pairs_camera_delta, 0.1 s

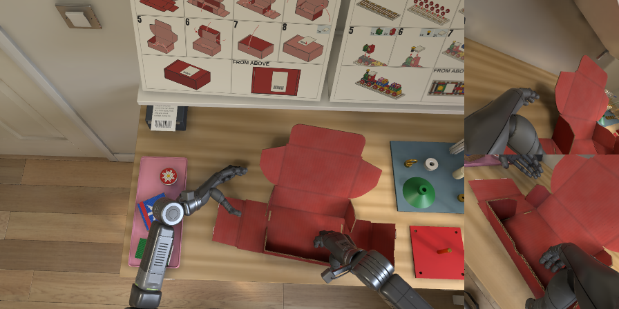R 264 295 1100, -11 56 82, -27 -81 51, 64, tips 16 5 124, 21 86 125, 4 83 124, -12 82 121, -27 83 109. L 28 108 1109, 93 27 24, -13 87 -48, 96, tips 15 20 118, 21 -114 120, 4 -115 121, -12 -115 117, -28 -111 98. Base. Camera 1163, -1 -33 -94

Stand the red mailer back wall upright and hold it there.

R: position x=+2 y=+7 z=+8 rotation rx=-2.0 ry=+0.0 rz=+0.2 grip=-1 thumb thumb_x=-1 thumb_y=+2 thumb_z=+0 index index_x=+0 index_y=-1 index_z=+0 middle middle_x=-1 middle_y=+2 middle_z=+1 ring ring_x=+0 ring_y=-2 ring_z=+1 little little_x=+0 little_y=+0 little_z=+0 | L: position x=+6 y=-6 z=+10 rotation rx=-7.6 ry=-4.8 rz=-6.2 thumb thumb_x=+0 thumb_y=+0 thumb_z=+0 index index_x=+0 index_y=+0 index_z=+0 ring ring_x=+0 ring_y=+0 ring_z=+0 little little_x=+0 little_y=-1 little_z=-1 | base forward=+0 left=+0 turn_left=+0.0
